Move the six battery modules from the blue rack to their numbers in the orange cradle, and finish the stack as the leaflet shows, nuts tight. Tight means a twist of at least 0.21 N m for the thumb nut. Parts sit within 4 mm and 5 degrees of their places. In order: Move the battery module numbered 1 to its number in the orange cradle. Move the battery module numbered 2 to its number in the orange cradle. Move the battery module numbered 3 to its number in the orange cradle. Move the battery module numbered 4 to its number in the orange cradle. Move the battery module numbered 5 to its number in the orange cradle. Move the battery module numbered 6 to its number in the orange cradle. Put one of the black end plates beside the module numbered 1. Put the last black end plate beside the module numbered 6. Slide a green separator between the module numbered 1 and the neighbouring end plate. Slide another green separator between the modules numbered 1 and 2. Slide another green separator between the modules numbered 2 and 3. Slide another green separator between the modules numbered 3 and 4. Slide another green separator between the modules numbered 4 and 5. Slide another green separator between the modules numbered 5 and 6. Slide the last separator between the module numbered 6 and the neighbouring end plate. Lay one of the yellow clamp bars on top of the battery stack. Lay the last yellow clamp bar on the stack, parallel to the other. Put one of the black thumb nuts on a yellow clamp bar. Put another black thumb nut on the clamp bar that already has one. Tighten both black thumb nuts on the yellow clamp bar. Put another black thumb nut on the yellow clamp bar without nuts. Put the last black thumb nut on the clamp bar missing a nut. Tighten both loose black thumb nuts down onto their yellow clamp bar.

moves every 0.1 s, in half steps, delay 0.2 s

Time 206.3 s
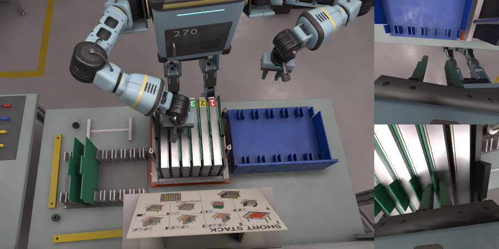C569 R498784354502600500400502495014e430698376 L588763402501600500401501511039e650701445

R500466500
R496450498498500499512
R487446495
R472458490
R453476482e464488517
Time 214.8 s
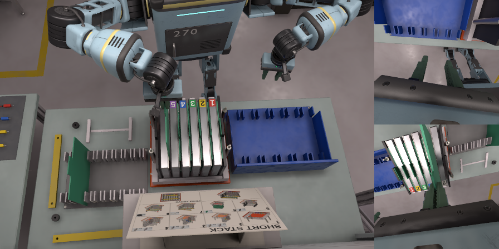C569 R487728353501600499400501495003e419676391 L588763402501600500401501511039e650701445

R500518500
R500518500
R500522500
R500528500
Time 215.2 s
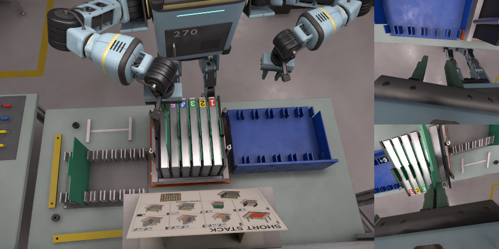C569 R487732353501600499400501495003e419678390 L588763402501600500401501511039e651701445

R500540500
R500560500
R500578500e496526486
R500592500e499530484
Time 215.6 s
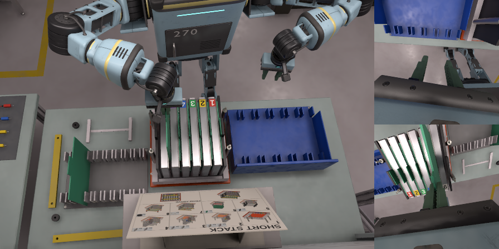C569 R487742353501600499400501495003e418682388 L588763402501600500401501511039e651701445

R500596500e501536480
R500586500e503534481
R500572500e504528484
R500550500e503520490
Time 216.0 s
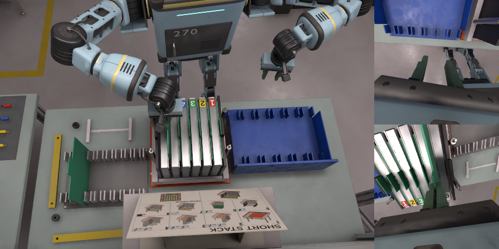C569 R487762353501600499400501495003e418689384 L588763402501600500401501511039e651701445

R499542502e502518492
R500536500e504516493
R499540502e505518491
R500540500e505518491
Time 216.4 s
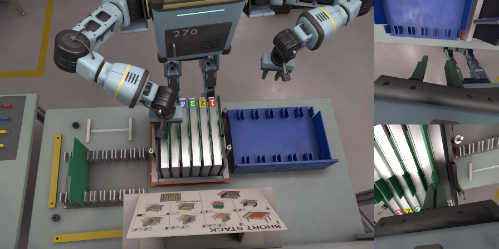C569 R488772353501600499400501495003e419693382 L588763402501600500401501511039e650701445

R500540500e505518491
R500540500e505518491
R500534500e505514494
R500520500
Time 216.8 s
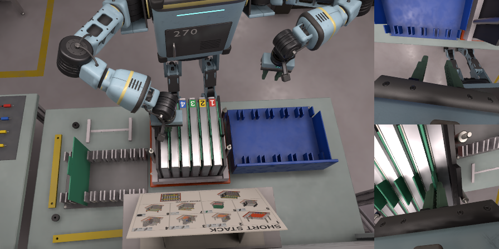C569 R488781353501600499400501495003e420698380 L588763402501600500401501511039e650701445

hold
hold
hold
R500498500500500500511
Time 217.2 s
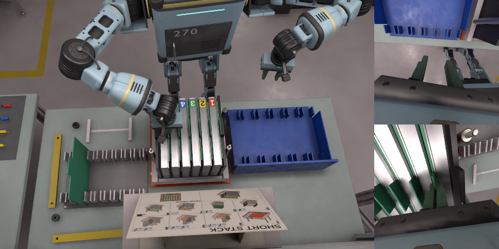C569 R488784353501600499400501495003e421699379 L588763402501600500401501511039e650701445

hold
R500500500
hold
R500498500
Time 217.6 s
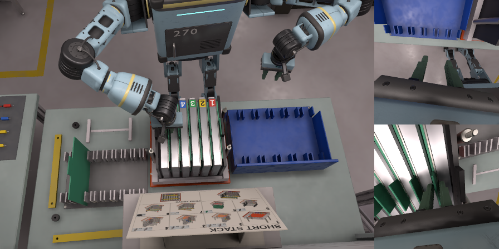C569 R488783353501600499400501495014e421699379 L588763402501600500401501511039e650701445

R500478500
R500454500500500500512
R492446498
R479452493
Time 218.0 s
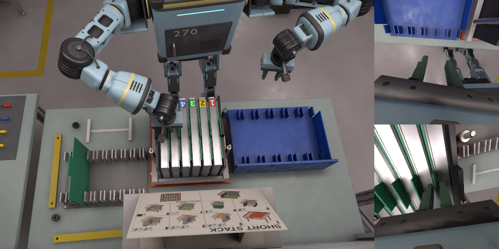C569 R488779353502600499400501495023e420697380 L588763402501600500401501511039e650701445

R459468483
R441484475e458498521
R421496470e448504525
R408498465e441512530
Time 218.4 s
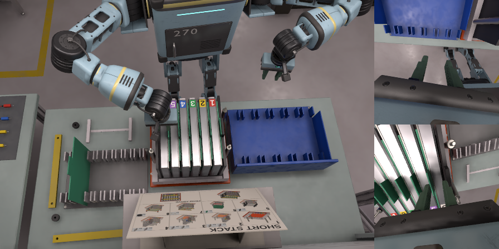C569 R479771350501600499400501495026e413695384 L588763402501600500401501511039e650701445

R402498462e442516533
R399500460e449516532
R401504461500498500500e451528528
R402502459e455536526
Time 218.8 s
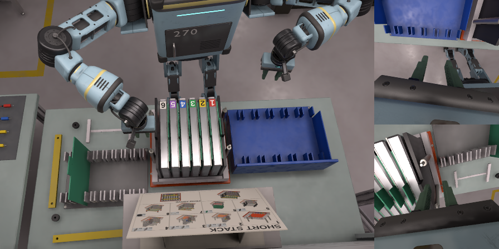C569 R458771342501600499400501495026e401698391 L588763402501600500401501511039e651701445

R399502460e463530523
R399498460e470518523
R399500460e478516516
R401502461e485512510
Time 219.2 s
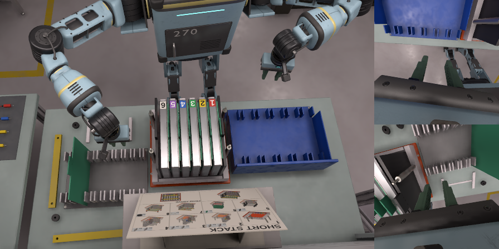C569 R436771333502600499400501494026e393704396 L588763402501600500401501511039e650701445

R402498459e492508507
R401500461e497510501
R402502462e503510495
R407502462
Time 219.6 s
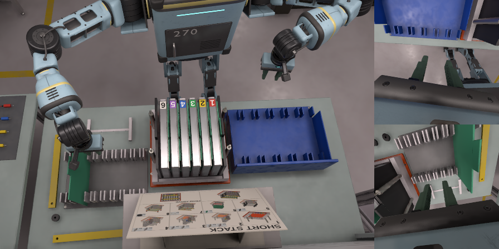C569 R414771325501600499400501494026e391706398 L588763402501600500401501511039e650701445

R418500466
R437500474
R459510483499500502500
R480518492
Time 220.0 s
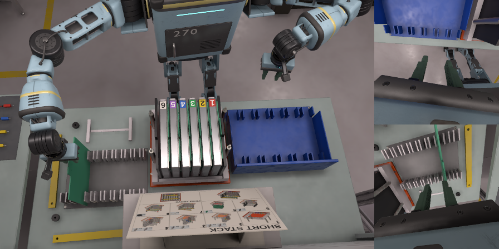C569 R397772318501600499400501494026e393709395 L588763402501600500401501511039e650701445

R491512495
hold
hold
hold
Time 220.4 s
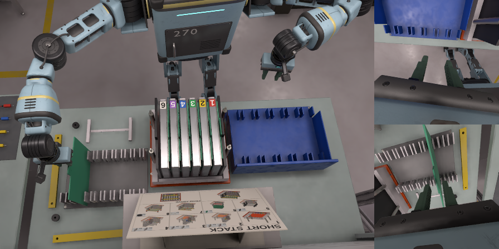C569 R394774317500600499400500494026e394711394 L588763402501600500401501511039e650701445

hold
R500516500
R502532501
R502538501501500498500
R500530500
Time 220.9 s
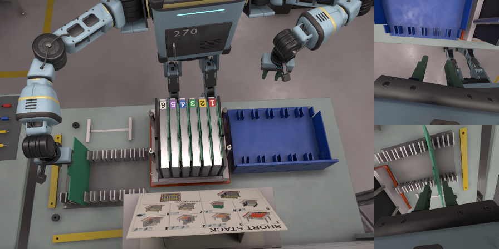C569 R394778317500600499400500494026e394712394 L588763402501600500401501511039e650701445

R501518498
hold
hold
R499498502500500500474
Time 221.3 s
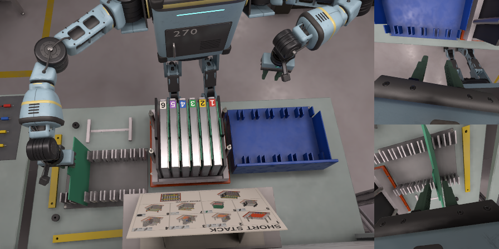C569 R394782317501600499400501494026e394714393 L588763402501600500401501511039e650701445

hold
R500500500
hold
R500498500
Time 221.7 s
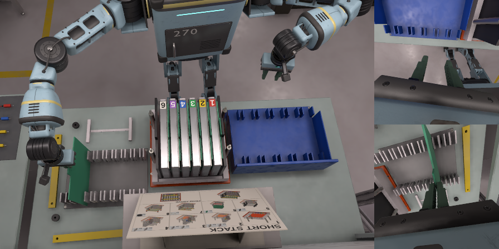C569 R394782317501600499400501494003e394714393 L588763402501600500401501511039e650701445

R500484504
R500468509e491478513
R500452509
R500440509
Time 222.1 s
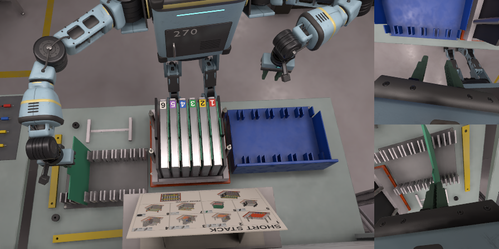C569 R394779318501600499400501494003e393712395 L587763402501600500401501511039e650701445

R499422511
R497406514
R498398521
R499394527e490460524
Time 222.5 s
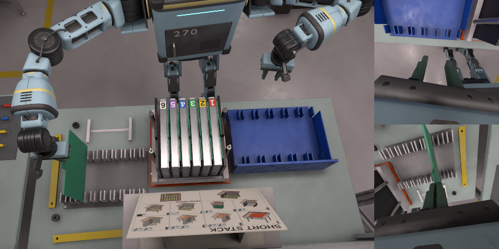C569 R394763320501600499400501494003e391706398 L588763402501600500401501511039e651701445

R499396536e487460529
R497396539e487464534
R496398541
R498396542
